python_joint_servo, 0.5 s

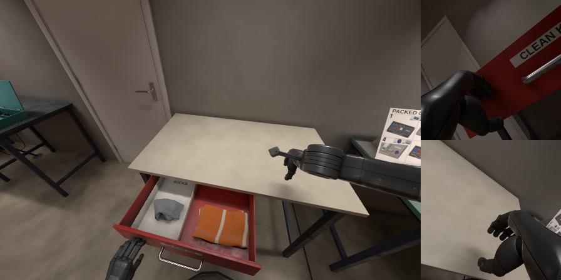R joints 92 70 -96 130 -137 82 -91, 434 -307 282, 10 -4 -99, 91 -39 11, 51, tips 15 14 124, 21 79 125, 4 80 125, -13 79 122, -27 82 109. L joints -42 10 10 98 -19 42 29, 252 265 36, 80 -19 -56, -55 13 -83, 45, tips 15 -15 125, 21 -74 124, 4 -75 124, -12 -80 121, -28 -82 109. Torso joints 305. Base. Camera 86 -2 713, 78 -1 -62, -2 -100 0
right.servo_j([1.608, 1.214, -1.680, 2.266, -2.391, 1.435, -1.596])
right.gripper.move(0.051)
right.move_thumb(0.015, 0.014, 0.124)
right.move_index(0.021, 0.079, 0.125)
right.move_middle(0.004, 0.080, 0.125)
right.move_ring(-0.013, 0.079, 0.122)
right.move_little(-0.027, 0.082, 0.109)
left.servo_j([-0.737, 0.173, 0.171, 1.710, -0.325, 0.740, 0.504])
left.gripper.move(0.045)
left.move_thumb(0.015, -0.015, 0.125)
left.move_index(0.021, -0.074, 0.124)
left.move_middle(0.004, -0.075, 0.124)
left.move_ring(-0.012, -0.080, 0.121)
left.move_little(-0.028, -0.082, 0.109)
torso.move(0.305)
base.move(0.000, 0.000, 0.000)

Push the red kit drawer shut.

right.servo_j([1.608, 1.211, -1.680, 2.260, -2.390, 1.433, -1.598])
right.move_thumb(0.015, 0.013, 0.125)
right.move_ring(-0.013, 0.080, 0.122)
right.move_little(-0.028, 0.082, 0.109)
left.servo_j([-0.433, 0.217, 0.027, 1.639, -0.318, 0.484, 0.494])
left.gripper.move(0.054)
left.move_thumb(0.015, -0.014, 0.125)
left.move_index(0.021, -0.084, 0.126)
left.move_middle(0.003, -0.083, 0.126)
base.move(0.000, 0.000, -0.001)
